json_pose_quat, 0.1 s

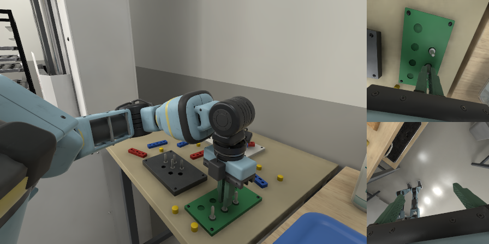R 415 -379 296, 0 0 -100, 0 -100 0, 110. L 412 378 43, -1 0 -100, 58 -82 0, 6. Base. Camera 317 -4 388, 0 93 -36, 100 -1 -2
{"right": {"position": [0.415, -0.379, 0.296], "rotation": [0.000, 1.000, 0.000, 0.000], "gripper": 0.110}, "left": {"position": [0.412, 0.378, 0.043], "rotation": [0.000, 0.953, 0.304, -0.005], "gripper": 0.006}, "base": [0.000, 0.000, 0.000]}

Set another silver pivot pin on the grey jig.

{"left": {"position": [0.412, 0.379, 0.057], "rotation": [0.001, 0.953, 0.304, -0.004], "gripper": 0.000}}
